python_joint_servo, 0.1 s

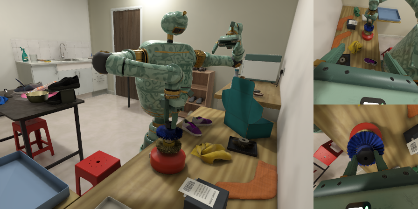R joints 100 52 -100 109 -121 100 -66, 454 -247 205, 0 -1 -100, 100 3 0, 44. L joints 71 74 -12 134 -81 93 -32, 313 201 505, 30 -74 -60, -94 -32 -8, 110. Torso joints 343. Base. Camera 1029 -669 527, -81 49 -32, 51 86 3
right.servo_j([1.743, 0.910, -1.738, 1.910, -2.117, 1.746, -1.146])
right.gripper.move(0.044)
left.servo_j([1.240, 1.290, -0.212, 2.336, -1.419, 1.628, -0.565])
left.gripper.move(0.110)
torso.move(0.343)
base.move(0.000, 0.000, 0.000)

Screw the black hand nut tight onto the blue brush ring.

right.servo_j([1.738, 0.909, -1.730, 1.907, -2.121, 1.754, -1.089])
right.gripper.move(0.040)
left.servo_j([1.239, 1.291, -0.212, 2.336, -1.419, 1.627, -0.565])
